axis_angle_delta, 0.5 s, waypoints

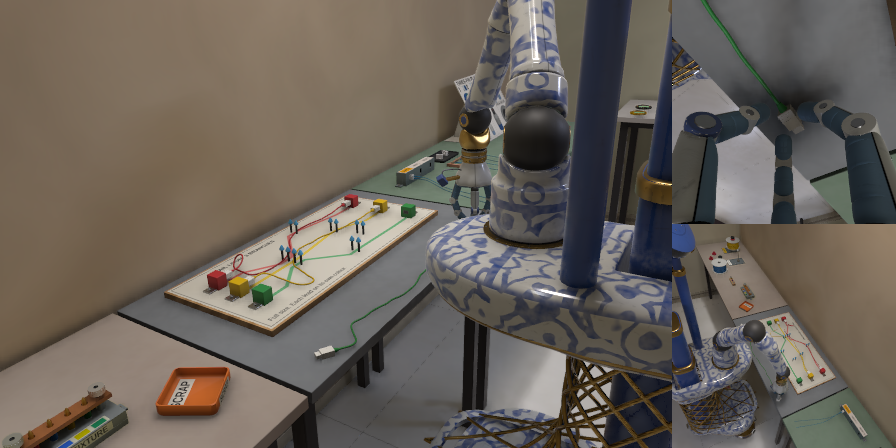R 282 -289 25, 0 0 -100, 46 -89 0, 31, tips 0 -23 146, 20 11 147, -21 12 146. Base. Camera -210 951 547, 55 -75 -37, -82 -57 -6

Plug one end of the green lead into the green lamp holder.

position: -0.1 -0.1 -1.3; rotation: -0.88 -0.11 0.46 0.1; thumb: 0.0 0.0 0.0; index: 0.0 0.0 0.0; middle: 0.0 0.0 0.0
base: 0.0 0.0 0.0
